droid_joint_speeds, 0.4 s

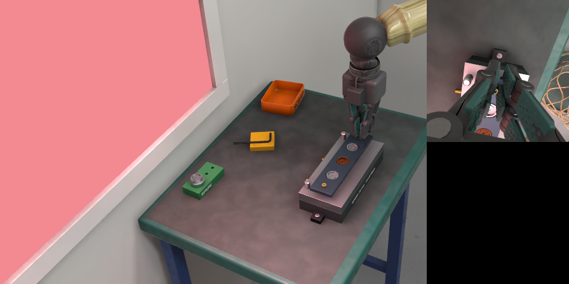R joints 126 35 62 103 117 79 -39, 720 -105 889, 0 -1 -100, -99 -12 0, 8. Torso joints 402. Camera 120 808 1746, 61 -48 -62, -69 -71 -13

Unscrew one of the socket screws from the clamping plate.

[-0.20, 0.03, 0.25, -0.07, -0.13, 0.15, -1.90, 1.00, 0.000]
